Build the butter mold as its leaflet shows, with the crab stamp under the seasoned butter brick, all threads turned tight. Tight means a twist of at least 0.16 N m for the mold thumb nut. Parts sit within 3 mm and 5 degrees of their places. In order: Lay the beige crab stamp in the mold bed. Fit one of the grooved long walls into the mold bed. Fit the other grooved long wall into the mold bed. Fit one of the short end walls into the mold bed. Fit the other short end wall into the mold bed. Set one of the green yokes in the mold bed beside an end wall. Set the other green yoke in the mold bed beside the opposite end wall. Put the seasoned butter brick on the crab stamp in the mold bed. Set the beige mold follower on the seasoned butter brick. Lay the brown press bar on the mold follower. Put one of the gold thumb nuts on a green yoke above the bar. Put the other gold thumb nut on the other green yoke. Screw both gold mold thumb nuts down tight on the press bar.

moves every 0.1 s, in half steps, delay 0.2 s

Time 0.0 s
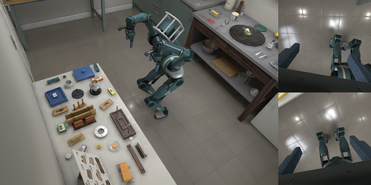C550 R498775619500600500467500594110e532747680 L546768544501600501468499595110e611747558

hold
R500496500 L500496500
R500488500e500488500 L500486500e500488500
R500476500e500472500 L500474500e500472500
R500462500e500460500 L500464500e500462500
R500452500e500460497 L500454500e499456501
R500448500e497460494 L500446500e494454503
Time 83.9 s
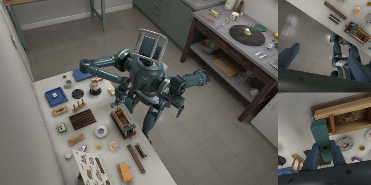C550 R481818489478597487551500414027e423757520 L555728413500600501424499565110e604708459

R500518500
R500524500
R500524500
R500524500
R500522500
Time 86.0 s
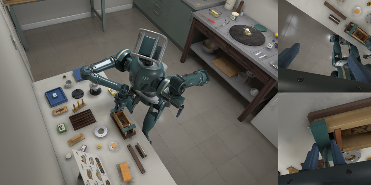C550 R481839489477596486551500414027e423770517 L555728414500600501424499565110e604708459

hold
hold
R500500500
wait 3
L500500497499500501500
L503500492494500503500
L505502485490502504500
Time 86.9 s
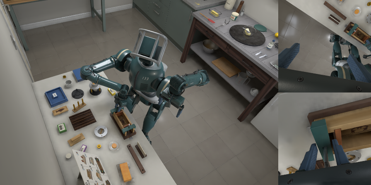C550 R481839489477596486551500414035e423770517 L555728414500600501424499565110e604708459

L505502479487502506500
L507500472483504508500e518504508
L510498466478504509500e521504511
L510496461476504509500e524508511
L511496455470506509500e528512510
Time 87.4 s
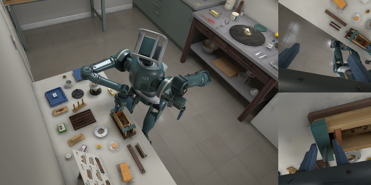C550 R481839489477596486551500414035e423770517 L556728409495599491425502566110e607709460

L514492450466508510500e534516510
L517486447461510511500e538520512
L515478443457512509500e538522512
L515472440453514508500e538524512
L514464441447516508500e541528512
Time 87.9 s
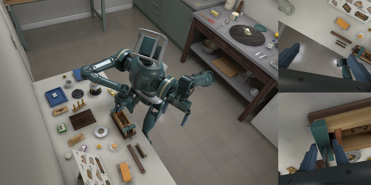C550 R481839489477596486551500414035e423770517 L560727397485592464428515568110e615712463

L515458445444518507500e543532512
L514448450440520503500e543536509
L509440457436520501500e541540506
L504430463432522500500e541544506
L502424476429522497500e538546503
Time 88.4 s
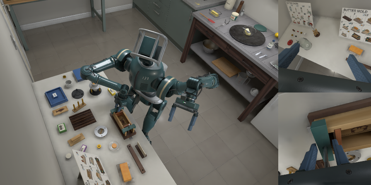C550 R481839489477596486551500414035e423770517 L563716381471563428438544564110e626720466

L502420487425522495500e537552499
L503418497422522492500e536556495
L503420506420520489500e532560487
L505426512416516488500e528566480
L507442510414510483500e523572471
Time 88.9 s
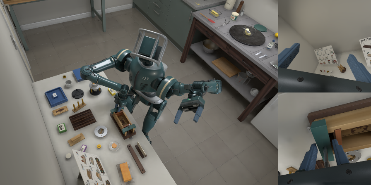C550 R481839489477596486551500414035e423770517 L564696376454508412451580533110e636733466

L507464505420506481500e514572462
L500488494426502478500e505570455
L489512485430498474500e495566450
L470534482436498472500
L448550482438500467500
